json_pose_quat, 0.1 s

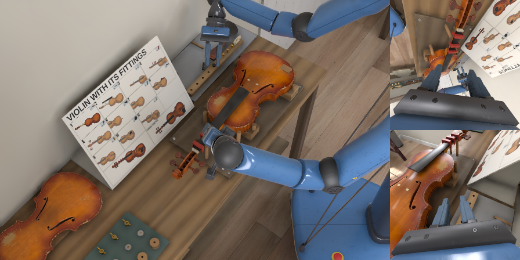R 585 -294 952, 9 74 -66, 99 -3 10, 26. L 578 82 1061, 10 -73 -67, 83 -31 47, 62. Base. Camera 614 979 2378, 2 -57 -82, -100 0 -2
{"right": {"position": [0.585, -0.294, 0.952], "rotation": [0.252, -0.640, -0.650, -0.324], "gripper": 0.026}, "left": {"position": [0.578, 0.082, 1.061], "rotation": [0.378, 0.796, 0.449, -0.148], "gripper": 0.062}, "base": [0.000, 0.000, 0.000]}

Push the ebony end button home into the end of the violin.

{"right": {"position": [0.582, -0.339, 0.938], "rotation": [0.269, -0.681, -0.601, -0.321]}}
